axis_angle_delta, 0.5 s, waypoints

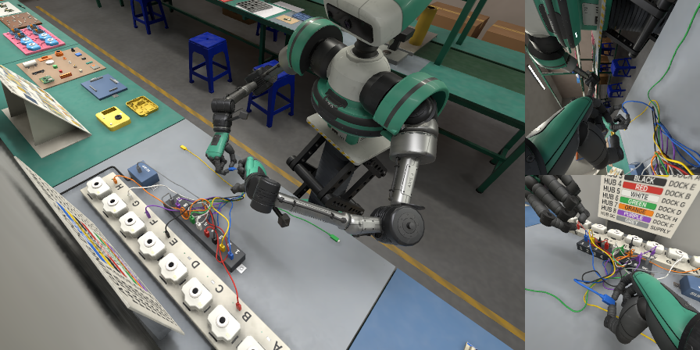R 431 -89 67, -21 40 -89, 91 40 -4, 1, tips 18 36 106, 19 59 108, 6 45 63, -10 42 56, -22 42 51. L 467 41 169, 36 -65 -67, 86 50 -2, 14, tips 17 -27 107, 17 -67 108, 6 -44 74, -10 -40 66, -21 -39 59. Base. Camera 721 516 796, -39 -55 -74, -85 52 6

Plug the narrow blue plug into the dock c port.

right position: -0.2 7.0 2.6; rotation: 0.89 0.36 0.29 23.8; gripper: 0.0; thumb: 0.2 1.7 -1.0; index: 0.3 -1.6 -1.0; middle: 0.0 0.0 0.0; ring: 0.0 0.0 0.0; little: 0.0 0.0 0.0
left position: -3.3 -5.7 -1.1; rotation: -0.78 0.02 -0.63 0.1; gripper: 1.3; thumb: 0.0 0.0 0.1; index: 0.0 0.0 0.0; middle: 0.0 0.0 0.0; ring: 0.0 0.0 -0.1; little: 0.0 0.0 0.0
base: 0.0 0.0 0.0
